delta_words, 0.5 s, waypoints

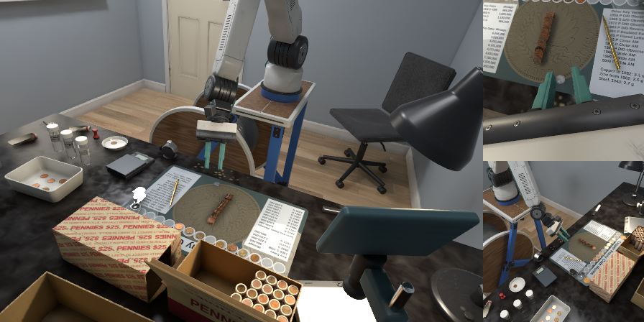R -33 477 693, -1 73 -68, -100 0 1, 26. Camera 538, 5 55 83, 100 -10 0

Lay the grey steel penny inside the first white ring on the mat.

R right 13 down 21 near 12 tipaway 0
